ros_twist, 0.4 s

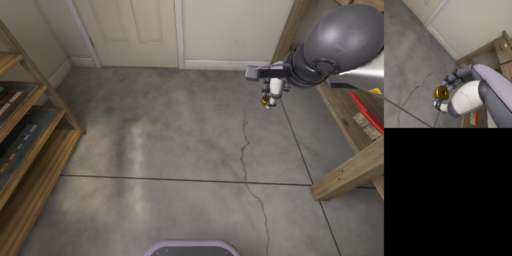R 422 -172 775, 0 0 -100, 98 -17 0, 21, tips 13 22 104, 20 56 105, 5 55 105, -9 36 47. Base. Head 0 52. Camera 126 -2 1048, 62 0 -78, 0 -100 0

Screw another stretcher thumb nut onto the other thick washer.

twist: {linear: {x: -0.002, y: -0.001, z: 0.089}, angular: {x: 0.00, y: 0.00, z: 0.00}}
gripper: {position: 0.006}
thumb: {thumb_x: 0.000, thumb_y: 0.000, thumb_z: 0.000}
index: {index_x: 0.000, index_y: 0.000, index_z: 0.000}
middle: {middle_x: 0.000, middle_y: 0.000, middle_z: 0.000}
ring: {ring_x: 0.000, ring_y: 0.000, ring_z: 0.000}
cmd_vel: {linear: {x: 0.000, y: 0.000}, angular: {z: 0.000}}
head: {pan: 0.00, tilt: 0.00}
